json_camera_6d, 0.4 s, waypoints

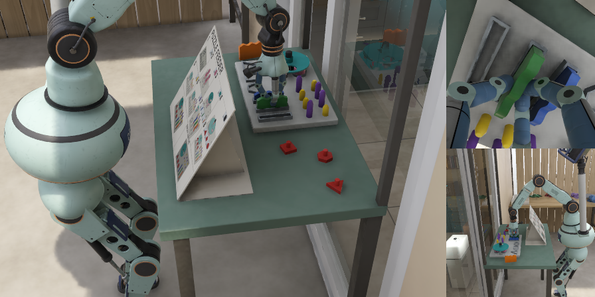R 144 -147 1637, 4 82 57, -12 -56 82, 7, tips 0 -17 146, 7 6 144, -6 6 145. Base. Camera 978, -3 -78 -63
{"arm": {"position": [0.144, -0.147, 1.637], "rotation": [-0.992, 0.104, -0.074, -0.120, -0.562, 0.818], "gripper": 0.007, "thumb": [0.000, -0.017, 0.146], "index": [0.007, 0.006, 0.144], "middle": [-0.006, 0.006, 0.145]}, "base": [0.000, 0.000, 0.000]}

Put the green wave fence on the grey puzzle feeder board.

{"arm": {"position": [0.144, -0.146, 1.638], "rotation": [-0.992, 0.108, -0.069, -0.119, -0.563, 0.818], "gripper": 0.015, "thumb": [0.000, -0.022, 0.147], "index": [0.011, 0.008, 0.144], "middle": [-0.010, 0.008, 0.146]}, "base": [0.000, 0.000, 0.000]}
